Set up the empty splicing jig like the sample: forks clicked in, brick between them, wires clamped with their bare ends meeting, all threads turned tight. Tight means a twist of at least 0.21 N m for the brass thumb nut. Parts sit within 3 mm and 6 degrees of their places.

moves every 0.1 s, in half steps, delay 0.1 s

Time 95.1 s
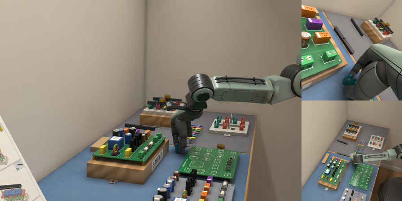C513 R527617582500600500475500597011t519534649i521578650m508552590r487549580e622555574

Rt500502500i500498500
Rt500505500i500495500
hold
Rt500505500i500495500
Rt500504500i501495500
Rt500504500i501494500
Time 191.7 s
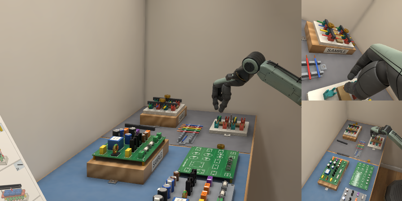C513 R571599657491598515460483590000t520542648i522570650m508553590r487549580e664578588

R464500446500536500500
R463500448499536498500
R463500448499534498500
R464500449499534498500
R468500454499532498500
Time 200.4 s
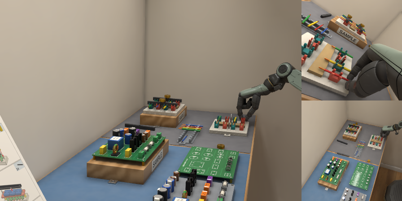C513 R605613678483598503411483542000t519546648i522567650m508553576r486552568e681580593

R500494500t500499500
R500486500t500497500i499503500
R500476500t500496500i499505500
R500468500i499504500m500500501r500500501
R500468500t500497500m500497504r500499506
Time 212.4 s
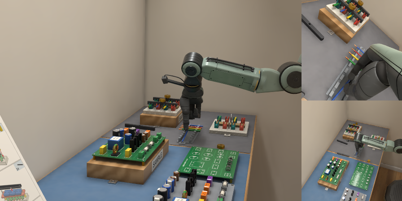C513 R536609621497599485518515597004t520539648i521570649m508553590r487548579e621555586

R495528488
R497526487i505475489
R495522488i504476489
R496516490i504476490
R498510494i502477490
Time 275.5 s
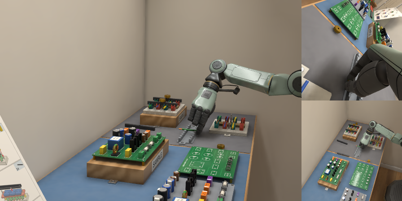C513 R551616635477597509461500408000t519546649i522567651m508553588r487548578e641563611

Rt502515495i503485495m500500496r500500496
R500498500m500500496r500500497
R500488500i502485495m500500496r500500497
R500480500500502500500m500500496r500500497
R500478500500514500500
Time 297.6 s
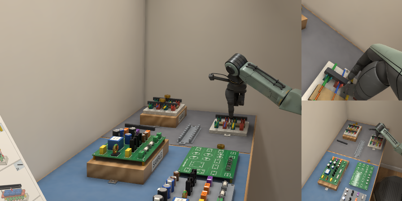C513 R589605672501600504530496595008t519537648i521574650m508553578r487551569e647581593

R465452493r500499507
R450466491500502503500m500501505r500499506
R448482492500502503500m500500503r500498505
R454492492500502503500m500500503
R450498491500502503500r500499502
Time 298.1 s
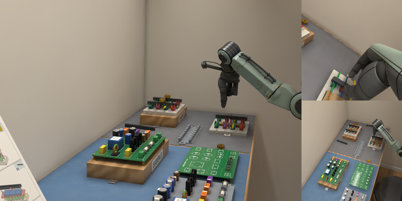C513 R578595670499600504532496595010t519535648i521577650m508552586r487549579e637580598

R438500490501502504500m500500503
R419500486500502506500
R405500482500504506500
R401500483501504507500
R401500483501502507500
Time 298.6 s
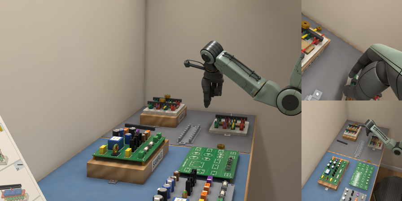C513 R559595667495600505534497594010t519535648i521577650m508552590r487548580e626577601

R399498482501502507500
R402498482501504507500
R401500483500504506500
R399500482501504507500
R402500482501502507500
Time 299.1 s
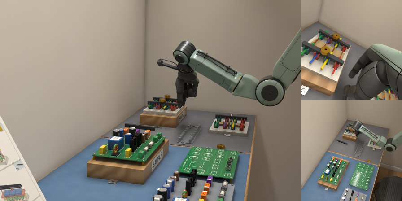C513 R531595662491599506538498593010t519535648i521577650m508552590r487548580e606568604

R406500483501502507500
R423498487501502507500
R441498490
R450502491501502504500
R448506492501502504500
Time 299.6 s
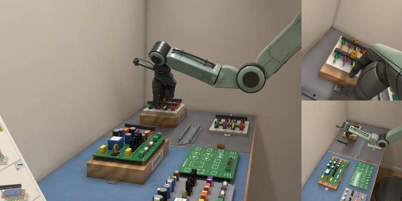C513 R508595658486599507540499592010t519535648i521577650m508552590r487548580e589557604

R444520490501502504500
R440532489500502506500
R452546491500502506500
R469556495501502504500
R487552498
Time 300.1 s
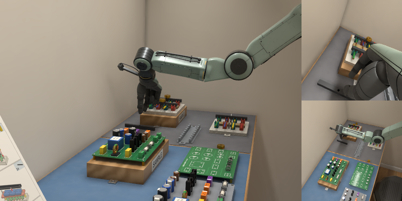C513 R493602655483598508543500590010t519535648i521577650m508552590r487548580e578546604

R497536500501500504500
R500520500
hold
hold
hold
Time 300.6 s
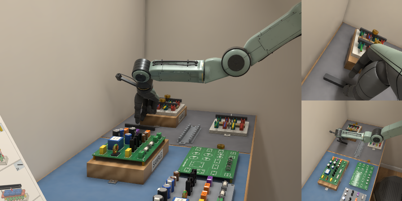C513 R491611655481598509543500590010t519535648i521577650m508552590r487548580e576544603

R501514502
R501528502
R501532502
R498526501
R500516500
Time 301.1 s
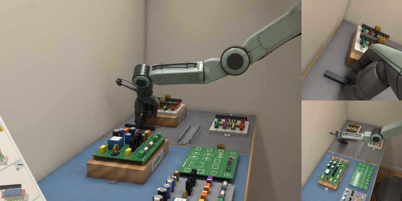C513 R491617655481598509543500590010t519535648i521577650m508552590r487548580e575543604

hold
hold
Rt500503500i500497500
Rt500504500i501495500
hold
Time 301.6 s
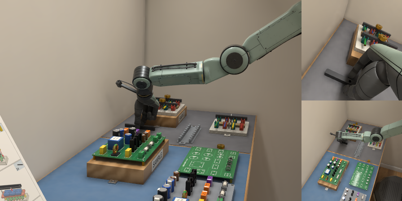C513 R491618655481598509543500590008t520537649i521575650m508552590r487548580e574542604

Rt500504500i501495500
Rt500504500i501495500
Rt499504500i500495500
Rt499505500i500495500
Rt500503499i500497499
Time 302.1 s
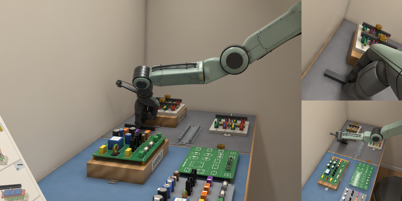C513 R491617655481598509543500590002t520540649i521569651m508552590r487548580e574542604

Rt500508497i501493497m500500497r500500497
Rt501513495i502488495m500499496r500500496
R500494500
R500480500t501513496m500500496r500500496
R504462502t501508498i501492498m500500496
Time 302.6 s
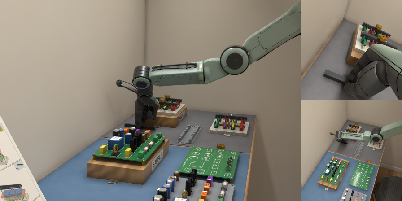C513 R491617655481598509543500590000t519541648i522568650m508552586r487548576e575542604

R513448499t501505499i501495499m500500496r500500497
R521442497500498500500t501506499i501494498m500500496r500501497
R533448498t501508498i501492497m500500496r500501497
R546458498t501510498i501491497m500500496r500501497
R554466498t502511497i502490497m500500497r500501497
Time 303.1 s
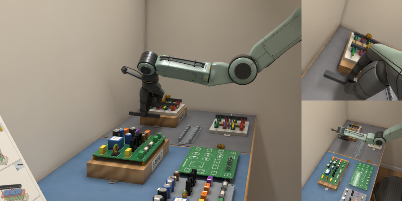C513 R498602655481598509542500591000t519541649i522568650m508552579r487549571e585553602

R567474498499498498500t502512496i502489496m500501497
R574484497i502488495r500501498
R567492498m500502498r500502498
R557498498502500499500i502488496
R565502496502498499500
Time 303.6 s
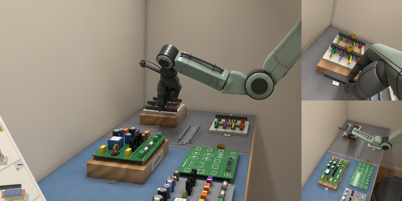C513 R515597654480598508541501591000t520541648i522568650m508554576r487551568e597563601

R584502493
R598500494500498500500t501511497i501489496
R607500495t502512497i502488496
R608500496499498498500
R607502495i502488496
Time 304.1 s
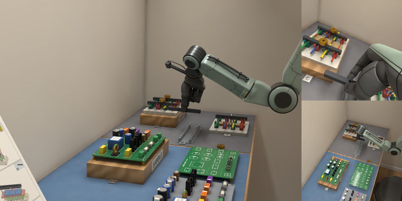C513 R543598652480598508539501592001t520541648i522568650m508554575r487552567e623576597

R604502495502498499500
R605502493502498499500
R607500495499498498500
R600500496
R578502496
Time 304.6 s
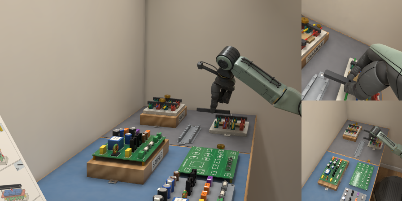C513 R569598651480598507537501593001t520541648i522568650m508554575r487552567e643581592

R558502497502500499500
R543508497
R533514498
R518518500500498500500t502510497i502490497
R507520499t501506498i501494498
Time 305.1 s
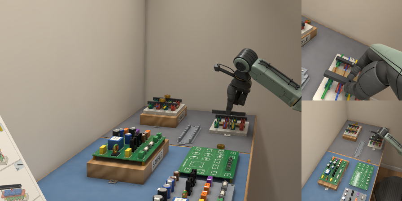C513 R583600650480598507536500593001t520541648i522568650m508554575r487552567e660581585

R502514499t501505499i501495499m500500501r500499501
R500506500m500499502r500499502
R498502501
Ri500494498m500499502
hold
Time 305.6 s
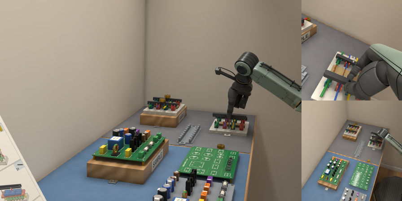C513 R583602650480598507536500593001t520541649i522569651m508553577r487551569e661581585

hold
R500500500502502499500
R502504499507502496500
R502506499507502496500
R502508499
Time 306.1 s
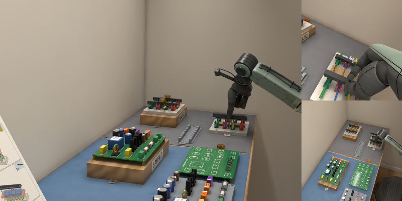C513 R584603650482598511537497593001t520541649i522569650m508553578r487551569e661581585

R500508500
R500508500
R500508500
R502510499
R502510499
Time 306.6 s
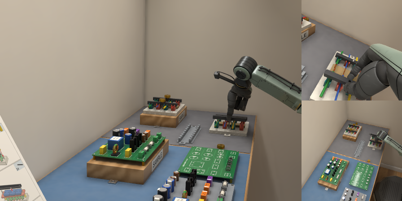C513 R584605650482598511537496593001t520541649i522569650m508553578r487551569e662581585

R500508500
R500506500
hold
hold
R500500500
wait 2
R500500500502496499500
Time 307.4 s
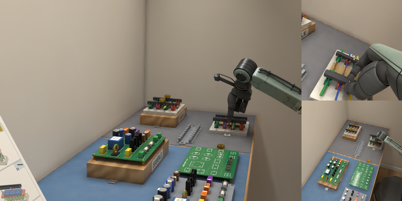C513 R584607650482598511537496593001t520541649i522569650m508553578r487551569e663581585

hold
R500502500
R500506500
R500508500
R500508500
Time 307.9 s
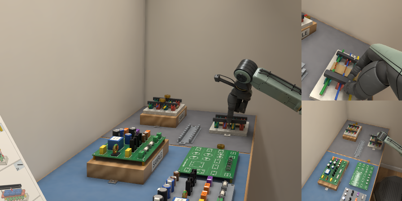C513 R584608650482598511535495593001t520541649i522569650m508553578r487551569e664581584

R500508500
R500506500
hold
hold
R500502500t500503499i500497499
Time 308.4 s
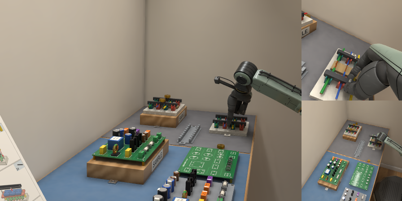C513 R584609650482598512535495593001t520541649i522569650m508553578r487551569e664581584

Rt499500500i500499500
Rt500499500i500501500
R500500500t500499500
Rt500499500i500501500
R500496500t501499500i500502500
R500484500t500495500i499506500
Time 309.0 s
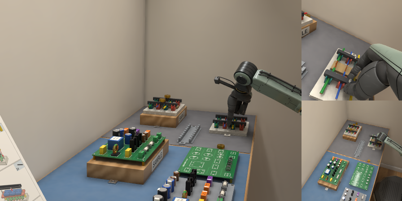C513 R584609650482598511535495593004t519539649i521570651m508553578r487551569e664581584

R498472501500498500500t500492500i499509500m500501504r500498505
R492464509499492498500t500490500i499511500m500500505r500498507
R489464518497486497500i499508500r500498508
R484474527499484496500t500497500m500500503r500499506
R478488535499486496500m500500503
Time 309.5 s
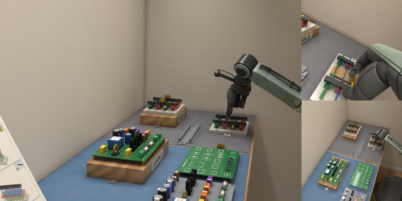C513 R582601652483598509528496596020t520529649i520582650m508553583r487549577e659581586

R471496543498482494500r500500502
R465498554499478493500m499500503
R457500569499472490500m499500503
R449500581499468490500
R444498588499466490500m500500502
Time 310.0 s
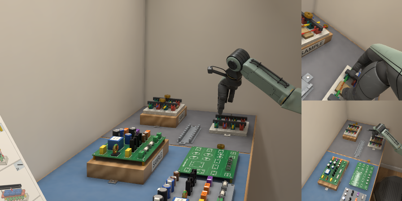C513 R573601668489599504506497600020t519529649i520583651m508553587r487549579e645581594

R444498588501466489500m500500502
R444498585502466490500
R443500584502464490500
R444500585504464489500
R444498585505466490500
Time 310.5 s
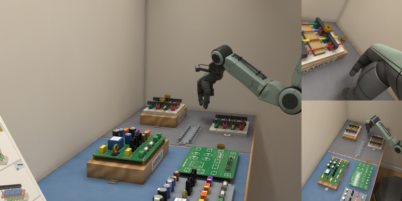C513 R559600689499600501476499597020t519529649i520583651m508553589r487549579e631577608

R444498585506466492500
R444500585506464492500
R444500585506464492500
R443500584506466492500
R445500580506466492500
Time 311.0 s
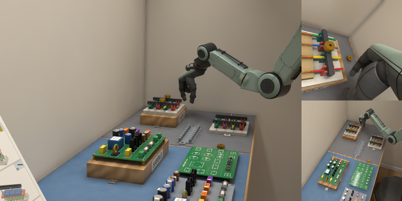C513 R543600716509599507442500582020t519529649i520583651m508553589r487549579e614563631

R448500574508468493500
R460500558507476496500
R471500543506482498500
R473506539506482498500
R472516541506480498500
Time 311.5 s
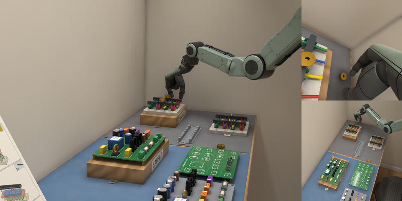C513 R532600733513598514424500565020t519529649i520583651m508553589r487549579e605549645

R476532534506480498500
R481544524506480498500
R489542509504486499500
R496528501503492500500
R500516497
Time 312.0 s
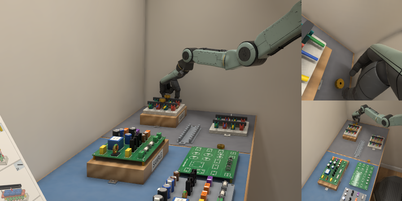C513 R527609741513597520415501552020t519529649i520583651m508553589r487549579e602540652

hold
R499502498
hold
R499502498
R499514498
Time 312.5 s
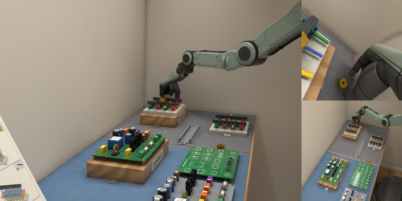C513 R527611741513597520414500552020t519529649i520583651m508553589r487549579e602541651

R499526498
R500532500
R500530500
R500518500
hold
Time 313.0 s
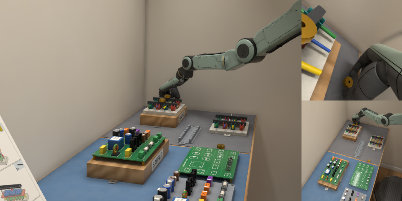C513 R527617741512597520414500552020t519529649i520583650m508553589r487549579e600537653

hold
Rt500503500i500497500
Rt500506500i501494500
Ri501494500
Rt500505500i501493500
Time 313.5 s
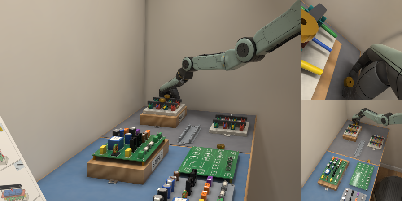C513 R526617741512597521414500552015t520532649i520581651m508553589r487549579e600537653

Rt500505500i501493500
Rt500505500i501492500
Rt500503499i500494498
Rt501509497i502489496m500500497r500500498
Rt501515495i502484494m500500496r500500496
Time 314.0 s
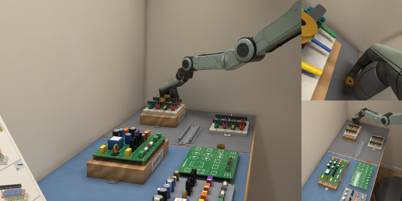C513 R526617741512597521414500552010t519535649i521576652m508553589r487549579e600537653

Rt502517495i503484495
R502500499m500500496r500500496
R502488499m500500496r500500497
R502470499500498500500t502513496i502486496r500500497
R502442496500494500500t501508498i501491498m500500496r500501497
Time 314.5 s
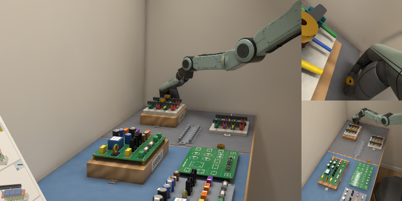C513 R527617740512597520414500552009t519536648i522575650m508553584r487549574e601538653

R505426490500492500500t501507498i500492498m500500496r500501497
R508418485500492500500t501508498i501491497r500501497
R512422477499492498500t501511498i501488497m500500497r500501497
R515432466499492498500t501513497i502487496m500501497
R522446455499492498500t502515496i502486496r500501498
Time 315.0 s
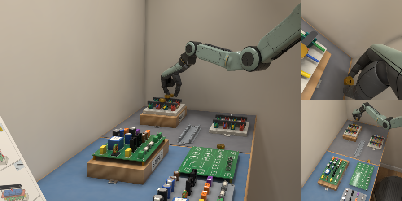C513 R528598737511597522411500546010t520535649i521575650m508553579r487550569e605546648

R525466452499494498500t502516495i503485495r499501499
R520484456499496498500m500500499
R517494459499496498500i502484495
R518500460499496498500
R520500456499496498500
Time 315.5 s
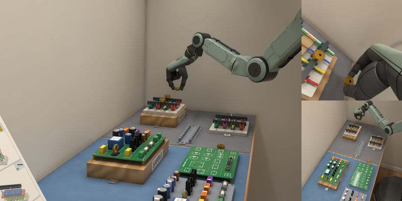C513 R534589725510597522409500541010t520536648i522575650m508554576r486551568e611556640

R522500452500494500500
R520502459
R516504470499496498500
R509512479
R507522486497498500500
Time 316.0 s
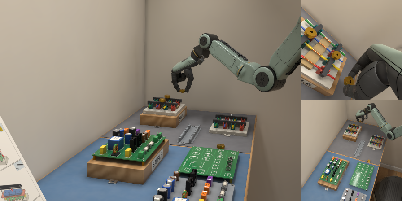C513 R539589714509597523407500537010t520536648i521575650m508554576r486551568e616563633

R505518490
R502506496500498500500t501514496i502485496
Rt501510498i501490498
Rt501507498i501493498
Rt501507499i501492498
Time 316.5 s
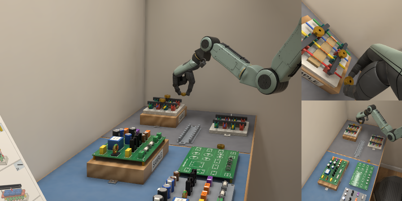C513 R540593712508597523406500535010t520536648i521576650m508554576r486551568e617565631

Rm500500501 B495500500
B484500500
B471500500
B460500500
B453500500
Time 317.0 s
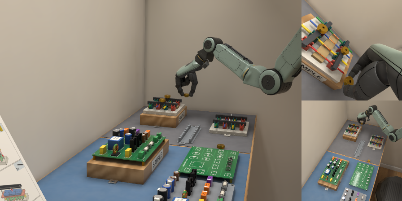C513 R545594710509597522406501535010t520536649i521576650m508554576r486551568e624565629

B450500500
B452500500
B458500500
B467500500
B480500500
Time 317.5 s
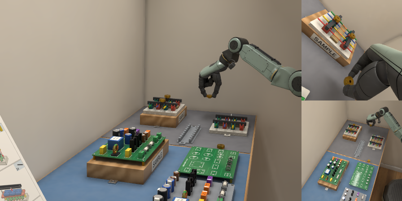C513 R571593702508597523406500535010t520536649i521576650m508554576r486551568e648565621

hold
hold
R498508491499498498500 B500500500
R510508478500496500500
R518504471500496500500
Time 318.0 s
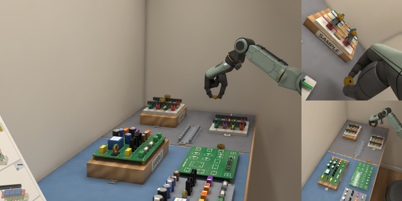C513 R575594700509597522406500534010t520536649i521576650m508554576r486551568e654565619

R518504469500496500500
R519512455500492500500
R526520438499488498500
R532516427499486498500t500508498
R535510427500488500500t501510497i502490497
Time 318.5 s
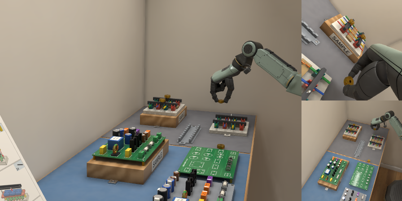C513 R582597686507597523404500526010t520536649i521576650m508554576r486551568e662573607

R525506446500490500500t501512497i502488497
R512506465499494498500t501513496i502487496
R509512474497496497500t501514496i502486496m500500499
R510518475499494498500t501516495i502484495
R508516485
